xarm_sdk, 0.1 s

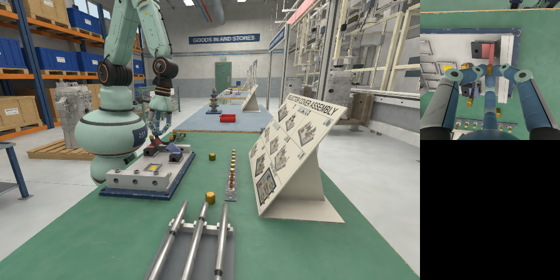R 252 -187 919, -19 -10 -98, 49 85 -18, 2, tips 0 -12 145, 8 5 145, -5 3 144. Base. Camera 572 -918 1120, -14 95 -29, 99 14 -2
arm.set_servo_cartesian([251.5, -186.8, 919.0, -169.6, -6.4, 148.8])
arm.set_gripper_position(12)
arm.move_thumb(0.0, -11.6, 145.4)
arm.move_index(7.8, 5.1, 144.6)
arm.move_middle(-5.1, 3.2, 144.1)
base.move(0.0, 0.0, 0.0)

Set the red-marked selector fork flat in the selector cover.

arm.set_servo_cartesian([250.3, -183.2, 915.1, -168.5, -6.1, 148.6])
arm.set_gripper_position(25)
arm.move_thumb(2.0, 9.1, 132.6)
arm.move_index(-12.2, -17.1, 124.6)
arm.move_middle(0.2, 0.1, 141.0)
base.move(0.0, -0.1, 0.0)
